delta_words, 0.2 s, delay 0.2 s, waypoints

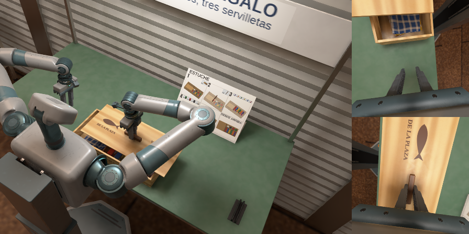R -120 1240 897, 1 100 0, 50 0 87, 18. L -495 1262 1093, -8 98 -15, -48 -17 -86, 37. Base. Camera 1390, 6 77 64, 100 -8 0

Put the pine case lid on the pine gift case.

R left 55 away 5 tipaway 0 close 18 L near 1 tipaway 0 B500500500
